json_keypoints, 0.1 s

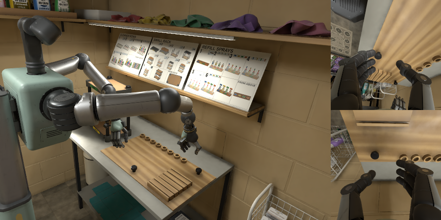R 710 -300 947, 29 3 -96, -10 100 0, 48, tips 0 -33 145, 23 32 147, 0 32 147, -23 32 146. L 461 19 937, 12 -29 -95, 92 38 0, 48, tips 0 33 145, 23 -32 147, 0 -32 146, -23 -32 147. Base. Camera -187 -958 1619, 66 65 -37, 72 -69 6
{"right": {"points": [674.9, -303.3, 1061.2, 713.6, -334.0, 946.7, 706.9, -266.5, 946.4], "thumb": [0.0, -33.4, 145.1], "index": [23.0, 32.0, 146.6], "middle": [0.0, 32.2, 147.1], "ring": [-23.0, 31.8, 146.4]}, "left": {"points": [446.1, 53.4, 1050.7, 492.1, 32.2, 936.7, 429.2, 6.0, 936.5], "thumb": [0.0, 33.5, 144.9], "index": [23.0, -31.9, 146.6], "middle": [0.0, -32.4, 146.2], "ring": [-23.0, -31.7, 146.5]}, "base": [0.0, 0.0, 0.000]}

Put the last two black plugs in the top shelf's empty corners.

{"right": {"points": [684.1, -325.3, 1021.2, 722.0, -359.4, 907.2, 721.2, -290.5, 907.2], "thumb": [0.0, -34.1, 145.2], "index": [23.0, 32.0, 146.5], "middle": [0.0, 31.6, 147.0], "ring": [-23.0, 31.9, 146.4]}, "left": {"points": [448.8, 20.7, 1013.4, 494.6, -3.5, 899.9, 430.2, -27.2, 899.7], "thumb": [0.0, 32.9, 144.9], "index": [23.0, -31.1, 146.6], "ring": [-23.0, -32.1, 146.4]}, "base": [0.0, 0.1, 0.000]}
